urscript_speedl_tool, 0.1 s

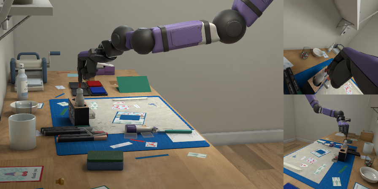R -187 341 1502, -29 94 18, -61 -32 72, 0, tips 21 45 80, 17 51 120, 6 37 87, -9 31 78, -19 32 71. Camera 1240, 1 25 97, 100 -2 0

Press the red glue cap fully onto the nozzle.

speedl(in_tool([0.000, 0.000, 0.000, 0.00, 0.00, 0.00]), a=5)
rq_move(255)
set_thumb([0.000, 0.000, 0.000])
set_index([0.003, -0.017, -0.004])
set_middle([0.000, 0.000, 0.000])
set_ring([0.000, 0.000, 0.000])
set_little([0.000, 0.000, 0.000])
